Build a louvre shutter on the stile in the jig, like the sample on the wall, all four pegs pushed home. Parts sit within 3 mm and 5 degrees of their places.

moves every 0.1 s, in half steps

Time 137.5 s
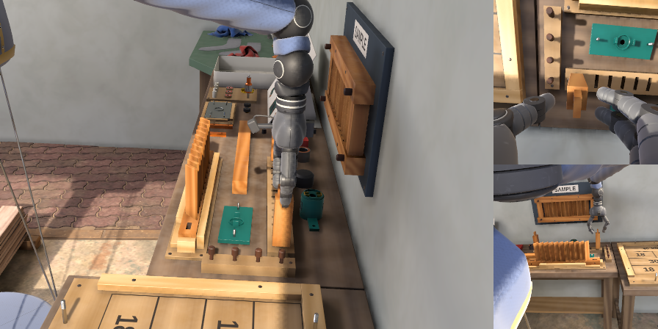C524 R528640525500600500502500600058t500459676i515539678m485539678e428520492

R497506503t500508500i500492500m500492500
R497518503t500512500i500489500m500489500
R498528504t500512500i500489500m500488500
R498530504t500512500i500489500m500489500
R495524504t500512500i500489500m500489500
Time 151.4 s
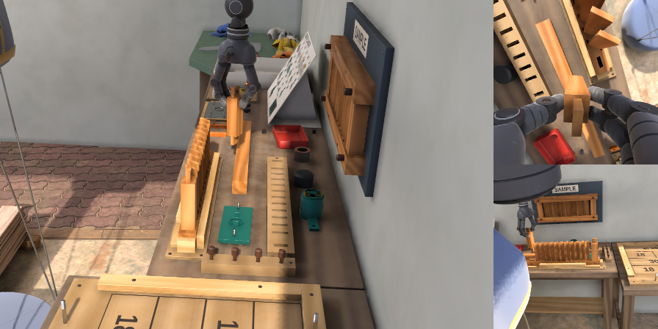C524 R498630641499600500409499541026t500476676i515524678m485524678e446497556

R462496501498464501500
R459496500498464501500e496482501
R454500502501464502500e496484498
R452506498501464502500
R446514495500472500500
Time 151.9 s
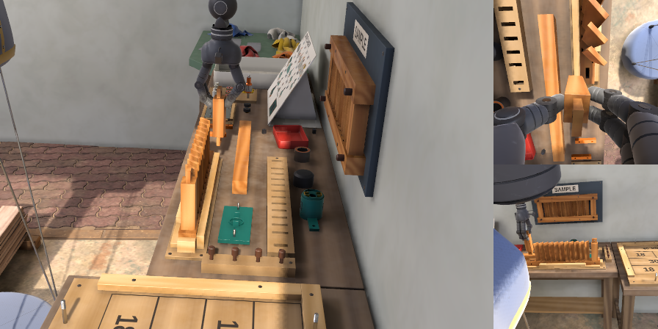C524 R486631640499600500400499509026t500476676i515524678m485524678e444491554

R446522495500480500500
R458520496
R473514499
hold
R494500502
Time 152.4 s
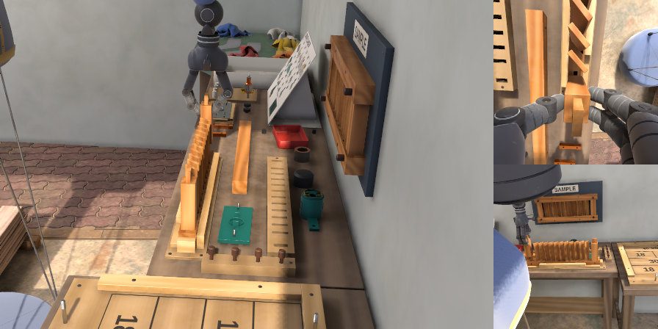C524 R478635639499600500400499503026t500476676i515524678m485524678e444493551

R497496503500498500500
hold
R498496501
hold
R499500496500500503500
R501504492
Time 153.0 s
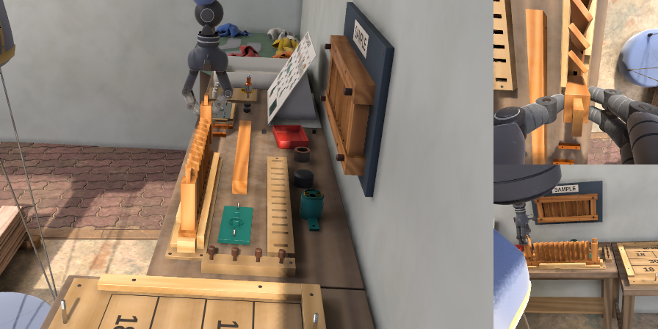C524 R478635638498600500400498502026t500476676i515524678m485524678e444493551

R502508490
R502510493
R500512497501500502500
R498516501
R497522503e505516509
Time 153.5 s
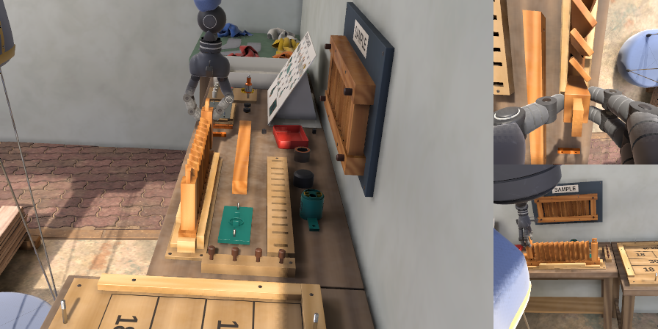C524 R479639637496600501400496502026t500476676i515524678m485524678e445496549

R497524503499500498500
R497520503
R497516503
R498508501
hold
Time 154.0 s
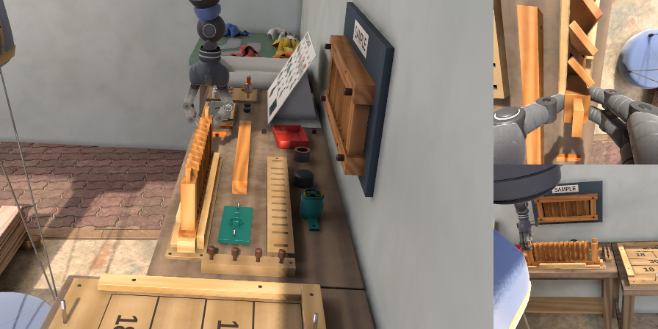C524 R479645637497600500400497502026t500476676i515525678m485524678e446499551

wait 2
R498498501t500509497i500492497m500492497
R498496501t500499500i500499500m500499500
R498494501t500499500i500501500m500501500
R497490503t500498500i500503500m500503500
R497480503t500497500i500504500m500504500
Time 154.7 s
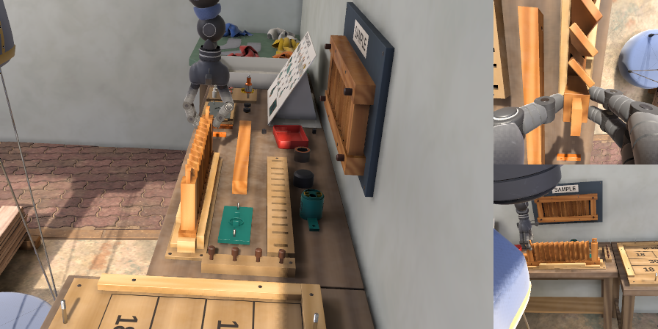C524 R479644636497600500400497502031t500473677i515526678m485526678e446498551

R497466503t500492500i500508500m500508500
R497444503t500487500i500512500m500513500
R500428503t500489500m500510500
R509432511
R521450522e495474522
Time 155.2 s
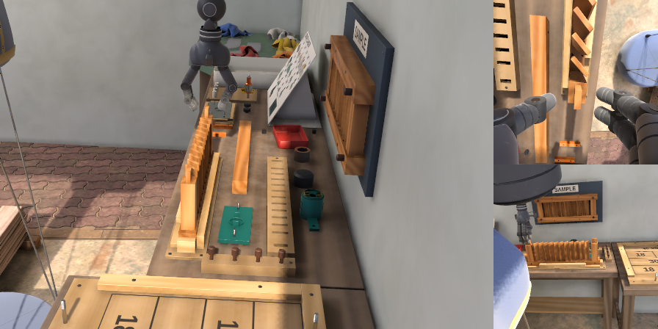C524 R480630637497600500400497502057t500460677i515539678m485539678e443490549

R542478541
R562502555499500498500
R571520563
R571526563499500496500
R562542555
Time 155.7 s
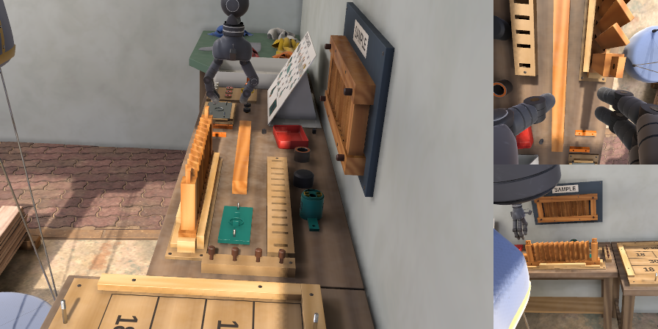C524 R496631651497600500400497502058t500459677i515540678m485539678e446494567

R551558546
R534572532e510564556
R518582519501500494500
R506586508
R501584502
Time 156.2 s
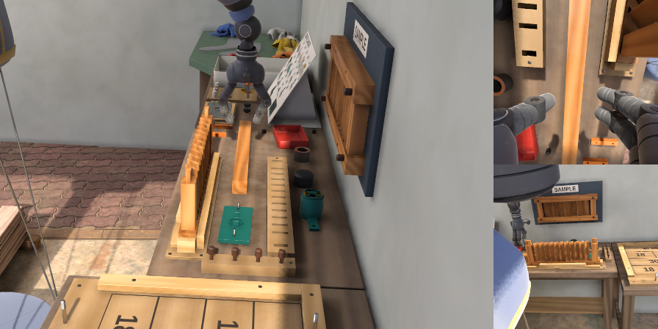C524 R505651659499600499400499502058t500459677i515540678m485539678e448510580

R497578500
R497566500e507574499
R496546501e505564496
R497528500
R497512503
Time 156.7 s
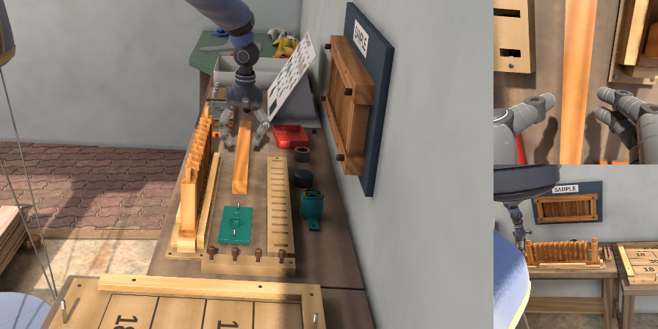C524 R505667658499600500400499502058t500459677i515540678m485539678e450524581

R498498501
hold
hold
R498514501t500504500i500495500m500495500
R498530501t500512500i500488500m500488500
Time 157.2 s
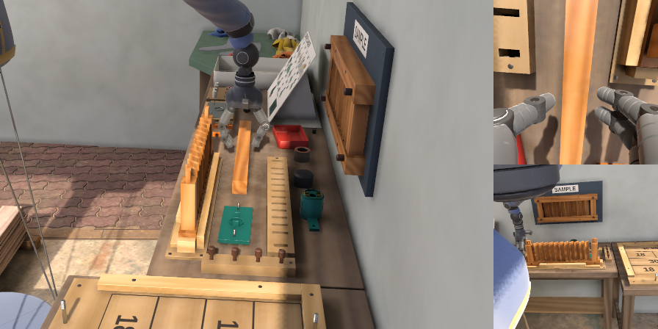C524 R505668658500600500400500502057t500460677i515539678m485539678e450525581

R498536501t500512500i500487500m500488500
R498530501t500512500i500487500m500487500
R498518501500502500500t500499500i500487500m500487500
R498506501t500512496i500491497m500492497
R498502501t500525490i500483493m500484493
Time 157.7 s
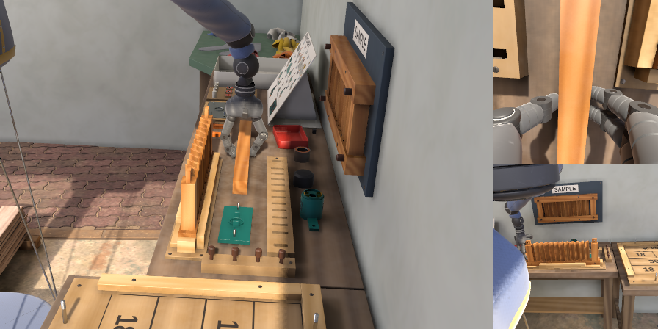C524 R505675658499600500400499502036t500468677i515526679m485526679e450530582

Rt500536484i500478490m500478490
Rt500534485
Rt500534486i500476491m500476491
Rt500533486
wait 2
R497490503
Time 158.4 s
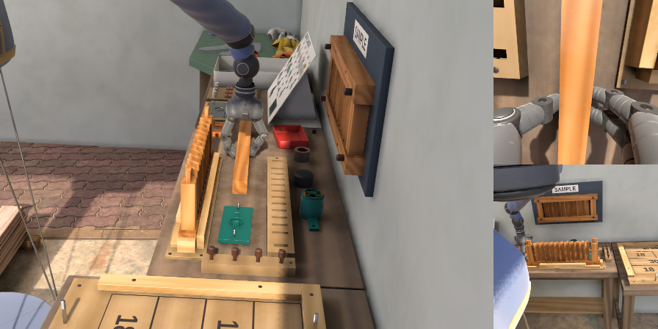C524 R505675658499600500400499502034t500471676i515526678m485526678e450531582

R497476503
R498454501
R499434496
R497416484e499442480
R494408468
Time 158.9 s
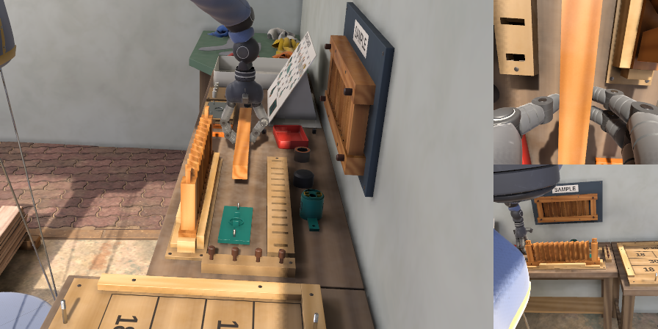C524 R505660656500600500400500502034t500471676i515526678m485526678e450521578

R494414443
R493428423
R493440410
R492442406
R490444404e486456418
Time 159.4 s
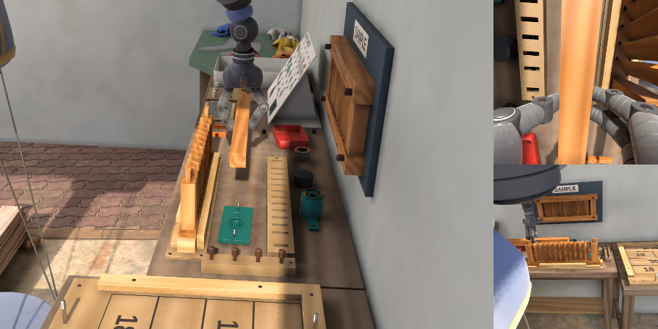C524 R503643633500600500400500502034t500471676i515526678m485526678e448506556

R490444404e483458420
R489444405e480460423
R490444404e476460424
R492444406e473462424
R489448405e471470425
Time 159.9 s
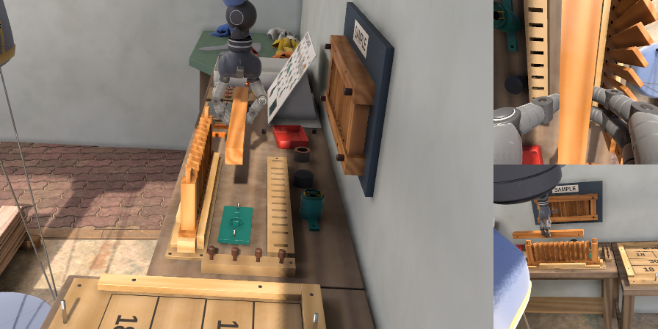C524 R501629607500600500400500502034t500471676i515526678m485526678e441493532

R480452413e468470428
R467462423e468476430
R451474442e471482441
R443486456e475490448
R441494473e480496457
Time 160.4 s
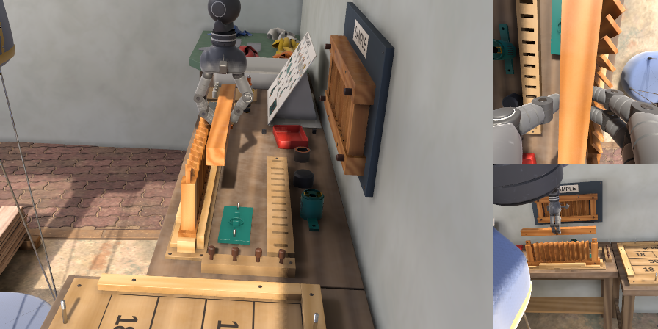C524 R490623589500600500400500503034t500471676i515526678m485526678e431485513

R443500482e485500466
R446502488e487502472
R451502488e487504472
R464500491e491504479
R475496495e495504488
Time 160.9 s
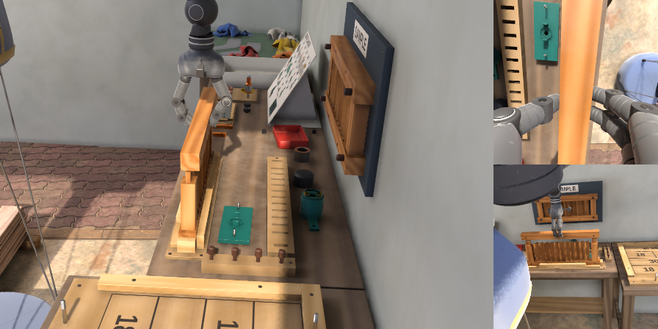C524 R478625585500600500400500502034t500471676i515526678m485526678e427485504

Re499504496
hold
hold
hold
R496496501
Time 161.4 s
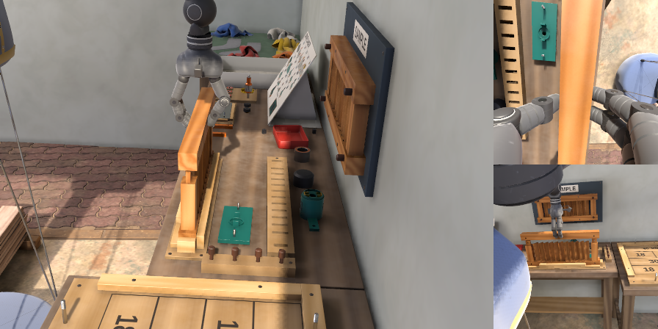C524 R477625585499600500400500502034t500471676i515526678m485526678e427485504

R497500500
R497504500500500503500
R498506501
R498506501
R498506501
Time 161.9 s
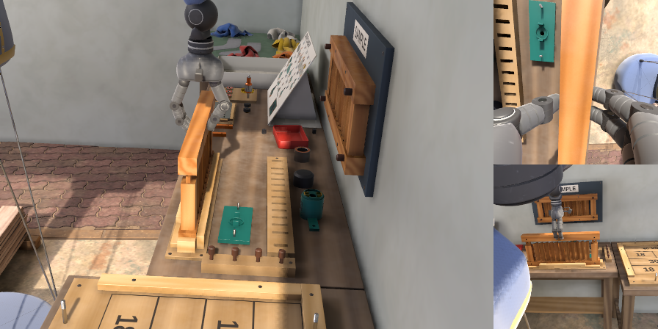C524 R477627585498600500400498502034t500471676i515526678m485526678e428487504

R497506503
R497506503
R497506503
R498506501
R498506501
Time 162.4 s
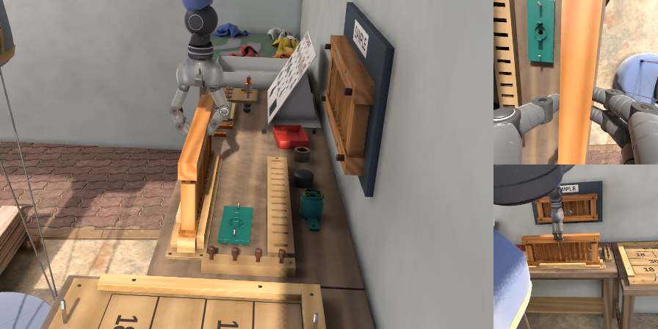C524 R477630585498600500400498502034t500471676i515526678m485526678e428489504

R498506501
R497506503
R497506503
R497506503e504506505
R497506503e505506506
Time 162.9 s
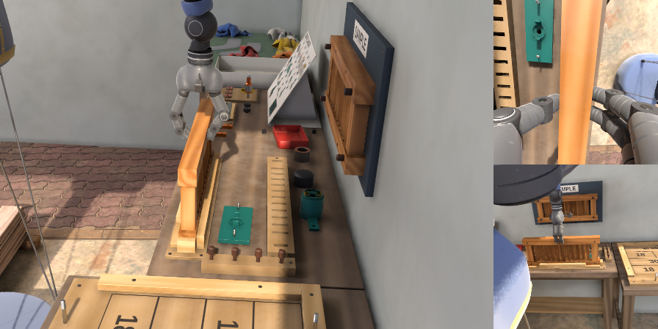C524 R477634584498600500400498502034t500471676i515526678m485526678e429490505

R497504503e504510502
R498502501e504510502
Re503510500
hold
hold
Rt500531488m500477492
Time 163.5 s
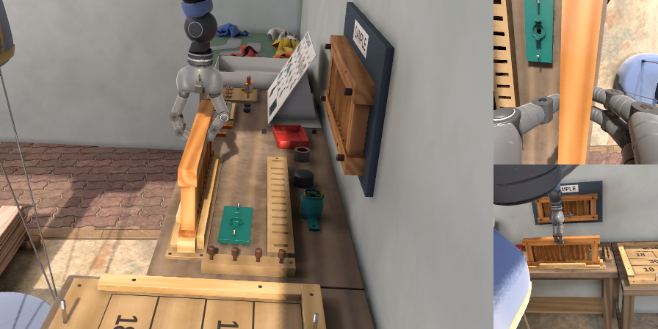C524 R477634585498600500400498502035t500470676i515527678m485527678e430491505

Rt500515496i500488497m500488497
R497500503t500499500i500500501m500500501
R497498503t500498500i500501500m500501500
R498494501t500498500i500503500m500503500
R498486501t500497499i500503499m500503499
R497472503t500496500i500506499m500506499
R497456503m500505500
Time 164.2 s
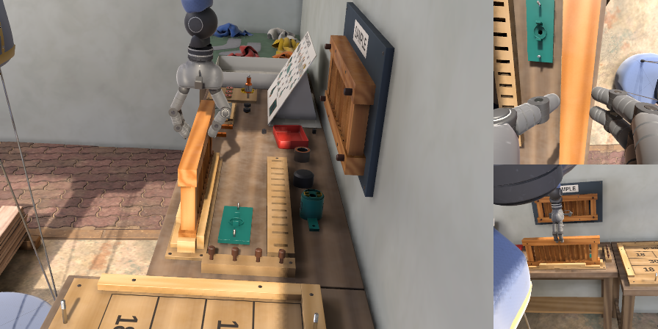C524 R477630584498600500400498502045t500465676i515532678m485532678e429489504

R497450503e489472499
R497460503m500501500
R497474503
R500486503
hold
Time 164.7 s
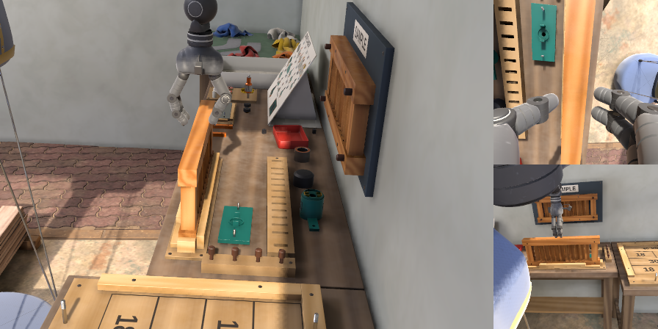C524 R477623585498600500400498502048t500464676i515535678m485534678e426484504

hold
hold
R499496493501508502500t500503500i500497500m500496500
R500494482501518502500t500510500i500489500m500490500
R502492462503536503500t500507499i500495499m500495499
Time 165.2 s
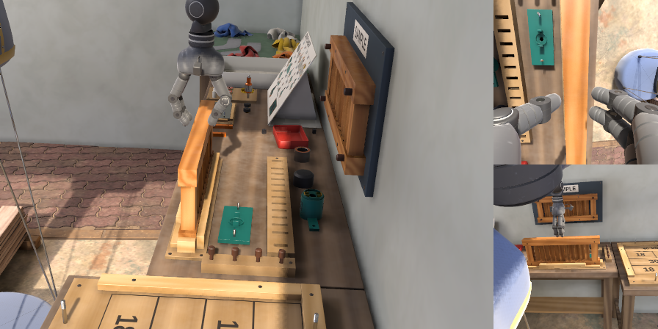C524 R478622582497600501401497512037t500470676i515529678m485529678e425485502

R506488445504552505500t500501500i500499500m500498500
R508486428505566506500t500501500i500499500m500499500e466520434
R510486419505576506500t500513497i500489498m500489498e459524425
R511484416508580506500t500502501i500498501m500498501e452530420
R509484417508580506500t500500501i500500501m500500501
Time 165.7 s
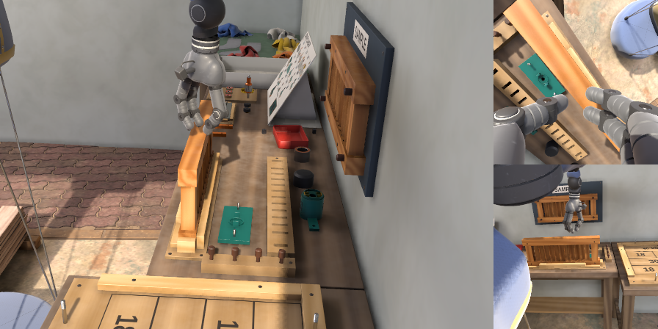C524 R481619561495599510430490571025t500476675i515524677m485523677e415490483

R511484416505580506500t500509497i500492498m500492498
R511484416506580508500t500499500i500499500m500500501
R509486417506580508500m500501500e448528437
R507488418506580508500e446526441
R509492420509580508500t500498501m500502500e443534441
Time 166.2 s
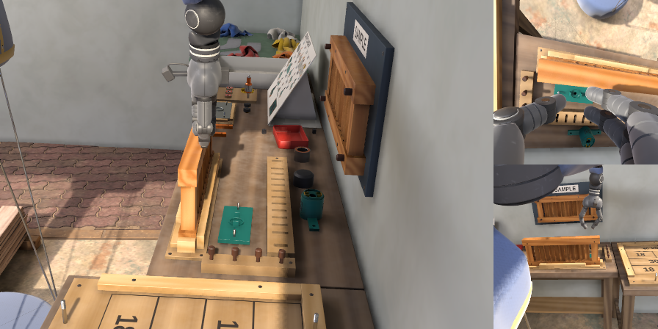C524 R484616538499598519499481598026t500475676i515523678m485523678e400498464

R506500422514580507500e439544439
R505508428518578506500
R505516434522576505500
R501530439527576504500
R499540446531574503500e413570440
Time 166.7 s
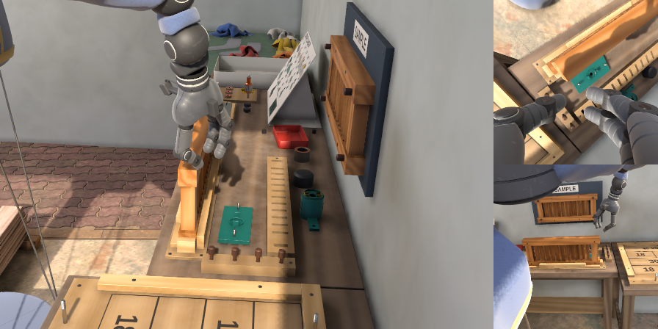C524 R486622519512593535565466568026t500475676i515524678m485524678e380512447

R498552454536572499500e405572442
R498560463540570495500e401578450
R494568471543566493500e398580452
R494574477544562490500e408572462
R493572485542556488500e426560473
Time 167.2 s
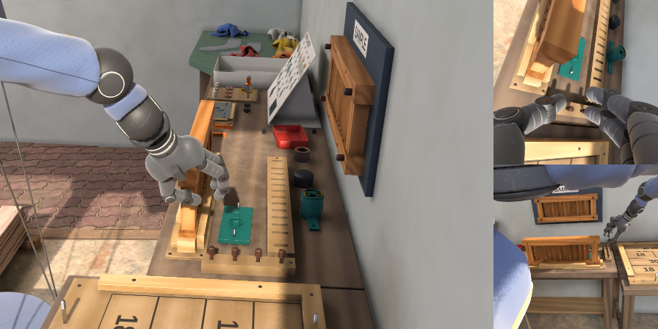C524 R487640511542576550587451502027t500475676i515524678m485524678e355531434

R492570491539550488500e442552483
R492570494538548486500e454552489
R493570495538546486500e469550494
R495568497535542489500
R501566504526534491500
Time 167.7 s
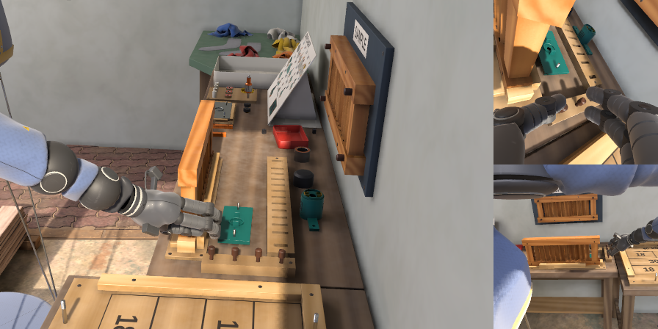C524 R486658508568555548573453451027t500475676i515524678m485524678e345543432

R509560514516522492500
R513542515509510495500
R510524512
R502508509
hold
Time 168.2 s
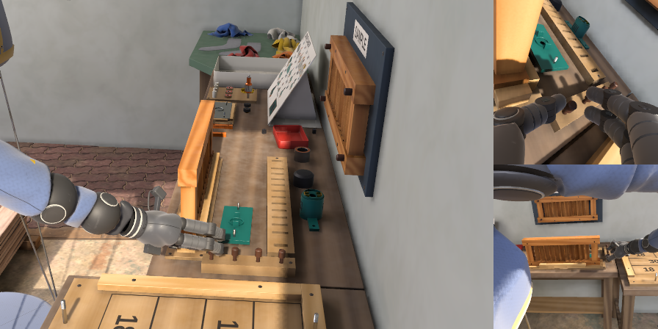C524 R489667510573550547568454443027t500475676i515524678m485524678e350551434

hold
hold
hold
hold
R500496503
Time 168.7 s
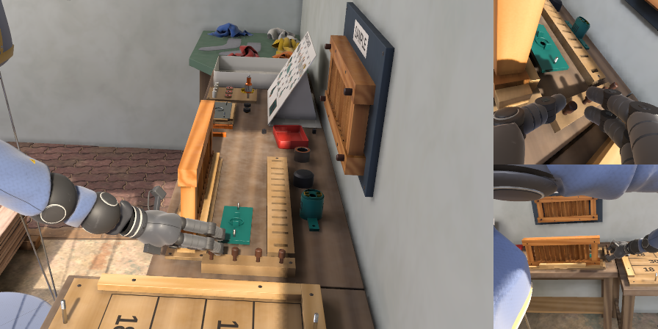C524 R489667510573550547568454443027t500475676i515524678m485524678e350551434

R500496503
hold
hold
R498500504t500504500i500496500m500496500
R498504507
R499504508t500504500i500496500m500496500
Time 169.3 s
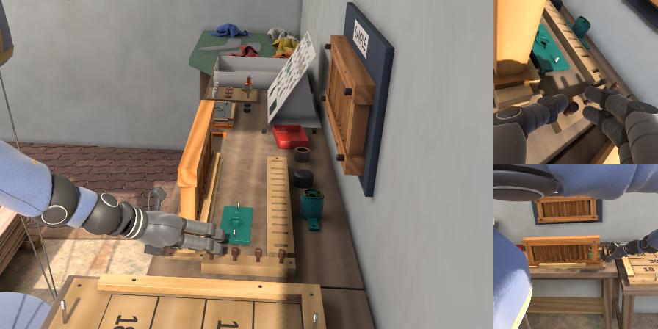C524 R489668511573550547568454443020t500478676i515521678m485521678e351551434

R499502508t500504500i500496500m500496500
R498502507t500504500i500496500m500496500
Rt500504500i500496500m500496500
Rt500504500i500496500m500496500
Rt500504500i500496500m500496500
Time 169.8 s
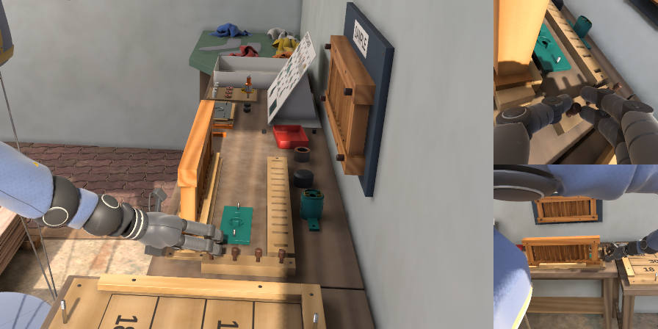C524 R489669512573550547568454443010t500484676i515515678m485516678e351552435

Rt500499500i500496500m500500501
Ri500496500
Ri500496500m500500499
Ri500496500m500500499
Ri500496500
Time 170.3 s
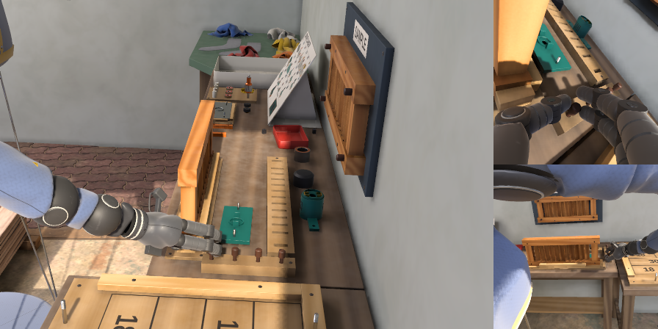C524 R489669512573550547568454443008t500482676i515509678m485516678e351552435

Rt500504499i500498499m500496499
Rt500509497i500496498m500492498
Rt500512495i500493496m500489496
hold
Rm500488496
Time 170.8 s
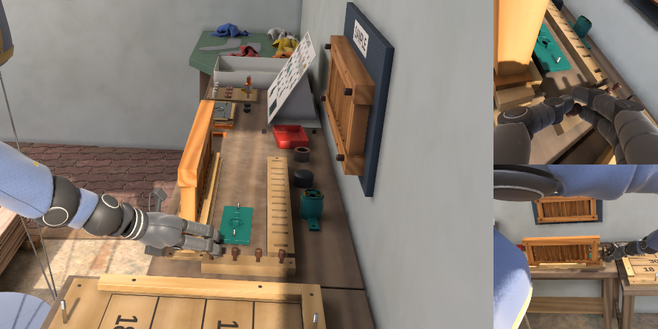C524 R489669512573550547568454443000t500487675i515502674m485515678e351552435

hold
Rt500508497i500499500
Rt500515493i500494497m500483493
R497494503t500523488i500488494m500477489
R497484503m500476489
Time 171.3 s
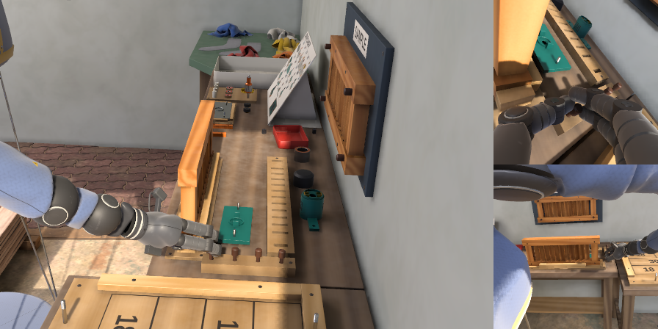C524 R489668512573550547568454443000t500488675i515499673m485515678e351552435

R498470501i500490495m500475489
R493454501499498498500e486480493
R484438500495494497500e474466488
R466436494485486494500
R441454489475476489500
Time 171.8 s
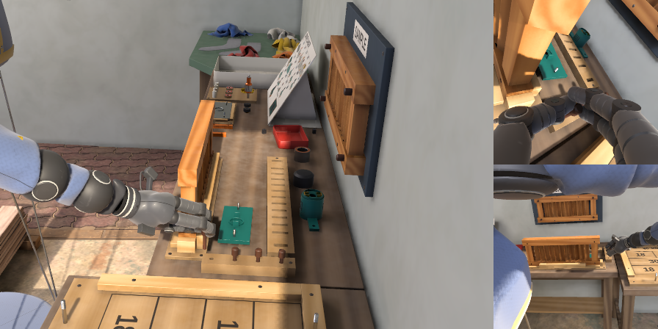C524 R484655510571551548570447452000t500488674i515498673m485515678e344545432

R417468481463464484500
R395474473455454480500
R394476476450448477500
R405484486447444477500
R425492497445444478500
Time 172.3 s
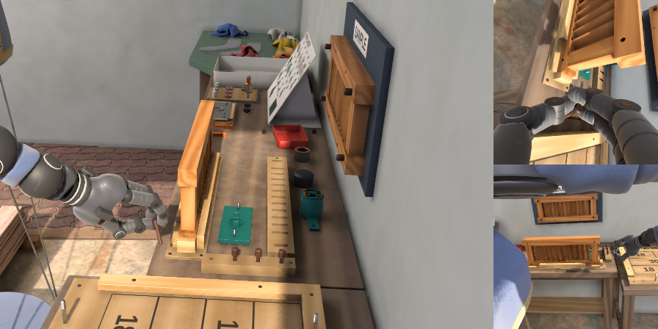C524 R458650505560560552564424513000t500488674i515498673m485515678e321538427

R444502508445444478500t500521489m500474488
R461510519445444478500
R474514525445446478500
R483518533445446478500
R489520537445446478500
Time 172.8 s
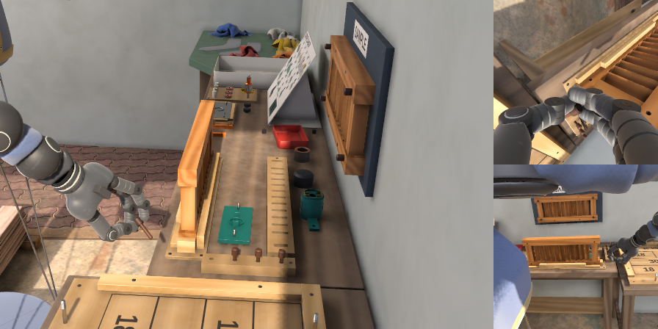C524 R450655510550574546525437574000t500488674i515498673m485515678e320537427

R496522539447446477500e554500505
R500524541447446477500
R502526543445446478500
R499528543446448479500
R502524540452454480500
